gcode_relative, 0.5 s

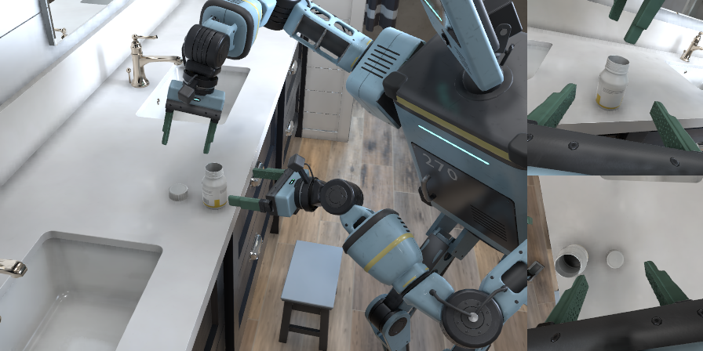R 569 -355 142, 27 -2 -96, 80 -55 23, 76. L 493 -239 69, 48 -85 -20, -87 -49 0, 100. Camera 1014 542 748, -48 -67 -57, -82 57 2

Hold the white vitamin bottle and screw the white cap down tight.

T1 G91 G1 X16.4 Y-16.9 Z-50.3 A-1.3 B12.7 C47.3 S76.2
T2 G91 G1 X0.1 Y0.0 Z0.0
